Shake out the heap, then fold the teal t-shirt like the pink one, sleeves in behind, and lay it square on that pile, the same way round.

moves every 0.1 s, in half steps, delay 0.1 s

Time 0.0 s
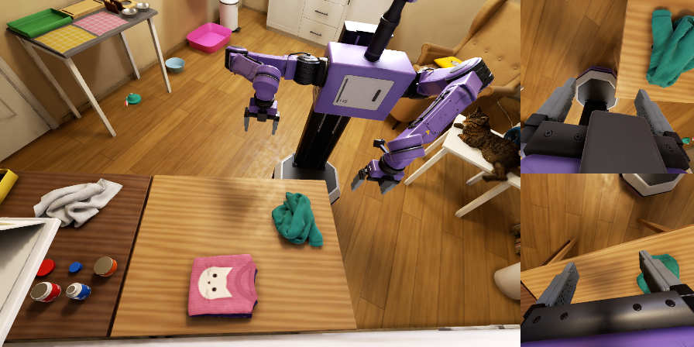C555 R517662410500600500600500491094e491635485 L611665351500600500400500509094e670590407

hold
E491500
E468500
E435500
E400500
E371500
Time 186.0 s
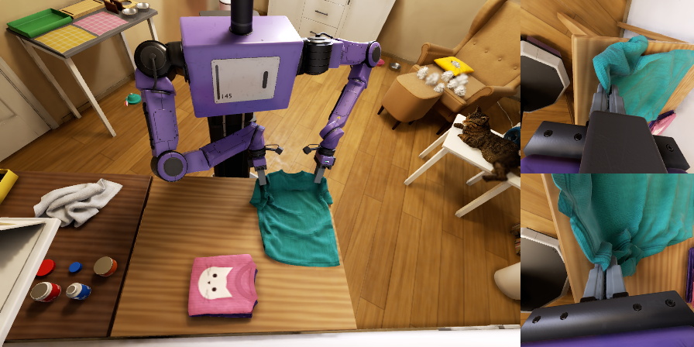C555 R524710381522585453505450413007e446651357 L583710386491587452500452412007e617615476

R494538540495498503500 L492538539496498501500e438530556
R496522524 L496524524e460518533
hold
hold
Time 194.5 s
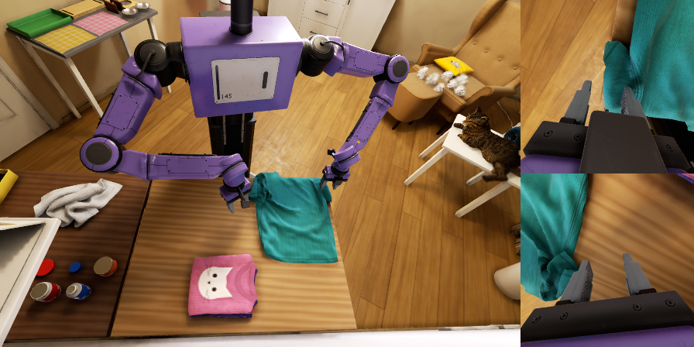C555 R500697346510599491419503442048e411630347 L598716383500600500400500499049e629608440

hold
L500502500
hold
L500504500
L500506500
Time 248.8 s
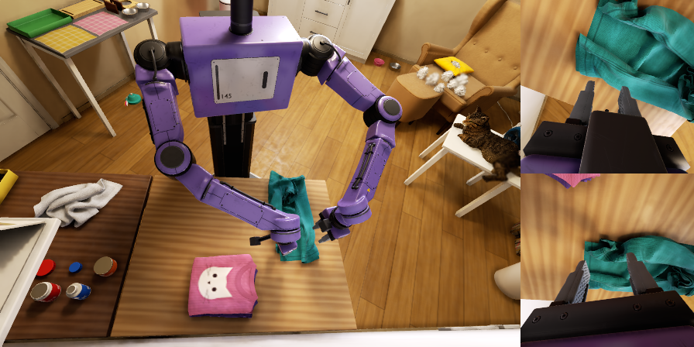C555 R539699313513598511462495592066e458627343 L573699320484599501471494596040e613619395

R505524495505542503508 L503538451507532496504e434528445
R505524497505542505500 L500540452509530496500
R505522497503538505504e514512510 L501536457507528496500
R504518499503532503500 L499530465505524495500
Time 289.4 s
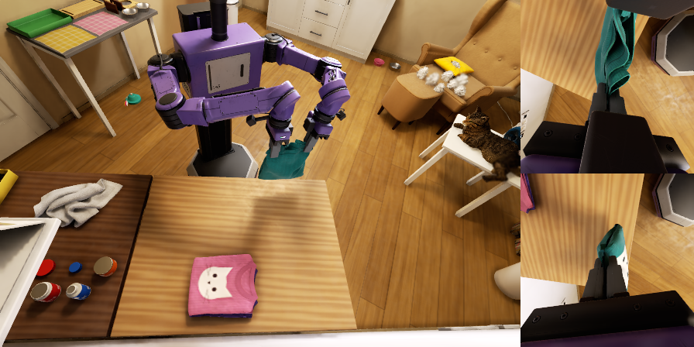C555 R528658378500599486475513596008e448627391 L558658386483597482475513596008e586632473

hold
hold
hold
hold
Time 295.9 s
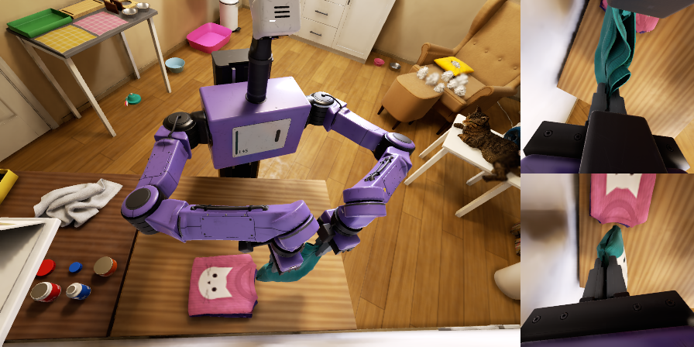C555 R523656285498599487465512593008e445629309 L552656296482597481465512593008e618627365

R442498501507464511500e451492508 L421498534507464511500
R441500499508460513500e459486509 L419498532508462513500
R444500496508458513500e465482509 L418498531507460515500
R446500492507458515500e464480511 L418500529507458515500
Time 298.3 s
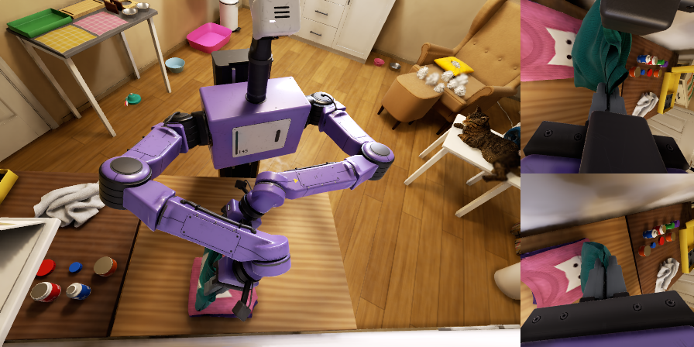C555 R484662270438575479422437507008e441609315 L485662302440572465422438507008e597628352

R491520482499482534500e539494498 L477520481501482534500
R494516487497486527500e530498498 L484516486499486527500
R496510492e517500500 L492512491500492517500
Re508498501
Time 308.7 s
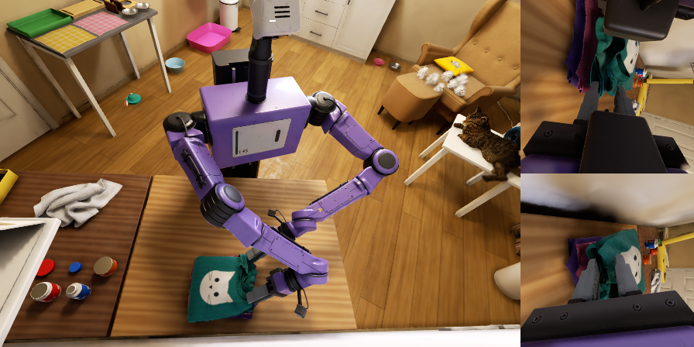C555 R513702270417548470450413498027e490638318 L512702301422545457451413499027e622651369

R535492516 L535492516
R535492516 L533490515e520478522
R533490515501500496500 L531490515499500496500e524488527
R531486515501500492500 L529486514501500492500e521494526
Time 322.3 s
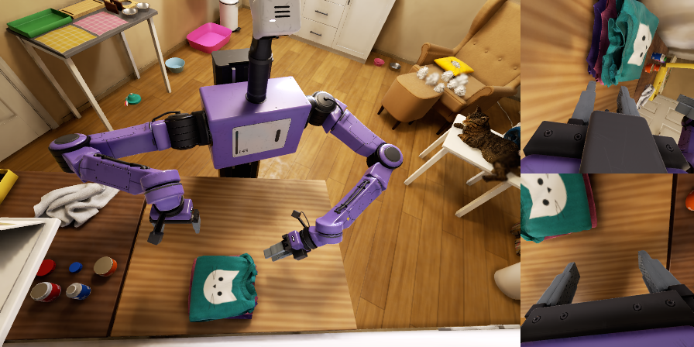C555 R458669313500600493400500497091e386637353 L528695302425563479436423498036e626649374

L560422548498496457520
L556424547498496457500e516410533
L550430545498498457512e509422529
L541442535500498464500
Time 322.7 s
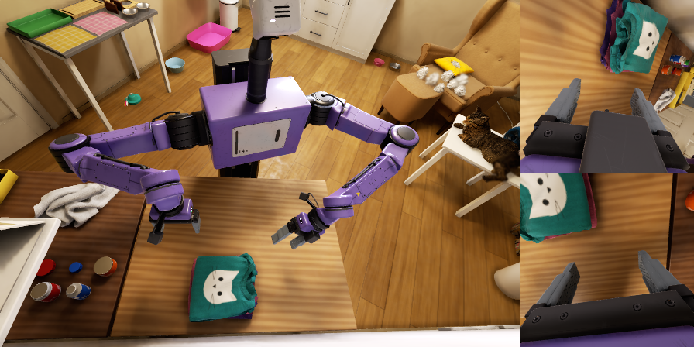C555 R458669313500600493400500497091e386637353 L538682309443578475420440497080e631632379

L529458527501500473500
L518476515
L508490507
L503498503501500498500
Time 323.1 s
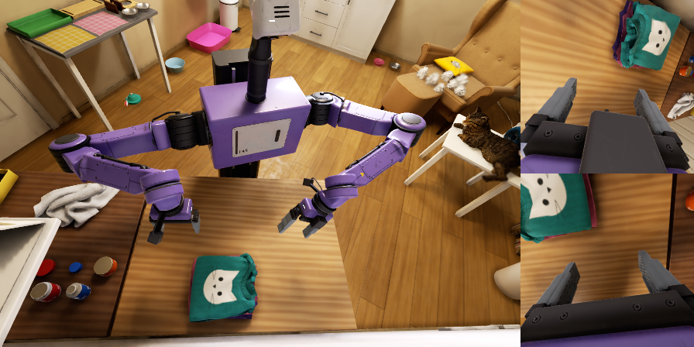C555 R458669313500600493400500497091e386637353 L544674314457587474411455497092e631623382

L500500500
hold
hold
hold
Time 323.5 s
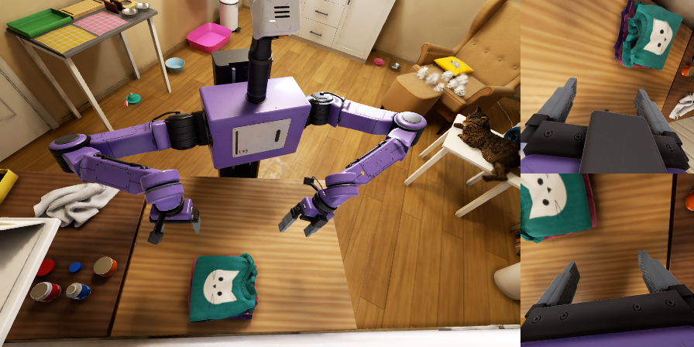C555 R458669313500600493400500497091e386637353 L544674315458587475410456497092e631623383

hold
hold
hold
hold
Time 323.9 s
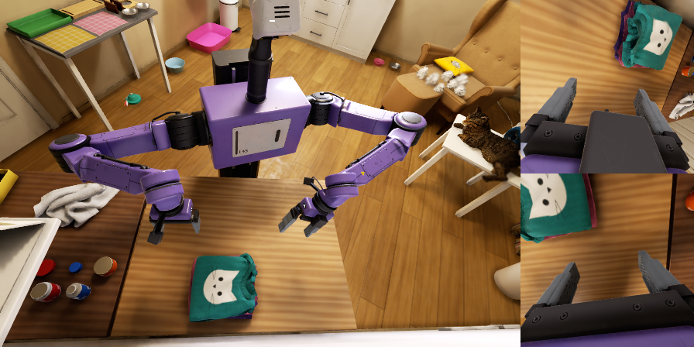C555 R458669313500600493400500497091e386637353 L544674314458587475410456497092e631623383

done
